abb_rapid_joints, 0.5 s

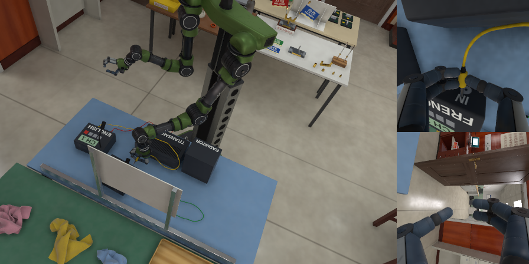R joints 26 -10 125 0 -80 -1, 528 -434 286, 87 -41 -26, 24 -11 96, 32, tips 0 -25 129, 12 24 131, -12 24 131. L joints -8 22 67 -18 -98 -56, 607 148 65, 20 -28 -94, -42 84 -34, 7, tips 0 12 128, 12 -13 131, -12 -12 131. Torso joints 738. Base. Camera 1063 1008 1631, -45 -43 -78, -81 57 16
T_ROB_R: MoveAbsJ [25.7,-10.2,125.2,0.4,-80.2,-0.6], vmax, fine, tool0;
T_ROB_R: g_MoveTo 31.9;
T_ROB_R: Set_thumb [0.0,-25.1,129.0];
T_ROB_R: Set_index [11.5,23.9,130.5];
T_ROB_R: Set_middle [-11.5,23.9,130.7];
T_ROB_L: MoveAbsJ [-7.6,21.7,66.9,-18.0,-97.7,-55.6], vmax, fine, tool0;
T_ROB_L: g_MoveTo 7.1;
T_ROB_L: Set_thumb [0.0,11.7,128.3];
T_ROB_L: Set_index [11.5,-12.8,130.6];
T_ROB_L: Set_middle [-11.5,-12.2,130.5];
Set_torso [738.0];
Set_base [0.0,0.0,0.0];

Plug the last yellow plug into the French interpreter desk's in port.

T_ROB_R: Set_thumb [0.0,-25.4,128.9];
T_ROB_R: Set_index [11.5,23.2,130.4];
T_ROB_R: Set_middle [-11.5,23.1,130.5];
T_ROB_L: MoveAbsJ [-7.7,22.6,59.9,-17.8,-91.8,-53.6], vmax, fine, tool0;
T_ROB_L: g_MoveTo 0.0;
T_ROB_L: Set_thumb [0.0,2.6,123.3];
T_ROB_L: Set_index [11.5,-3.2,125.8];
T_ROB_L: Set_middle [-11.5,-2.3,124.5];
